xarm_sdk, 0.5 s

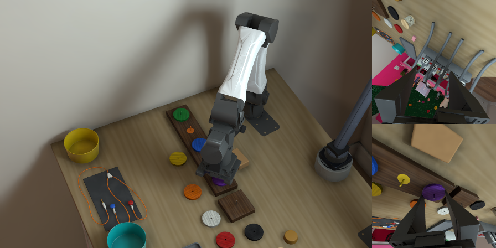R 299 -133 35, 20 15 -97, -59 81 1, 48. L 302 336 143, 58 -41 -71, 14 90 -41, 75. Camera 939 675 1433, -36 -55 -75, -84 55 0
right.set_servo_cartesian([299.2, -133.2, 34.6, 179.6, 14.4, -143.8])
right.set_gripper_position(547)
left.set_servo_cartesian([301.7, 336.1, 143.3, -149.7, 35.2, -169.9])
left.set_gripper_position(850)

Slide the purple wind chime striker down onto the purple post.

right.set_servo_cartesian([299.2, -133.2, 34.8, 179.6, 14.4, -143.7])
right.set_gripper_position(717)
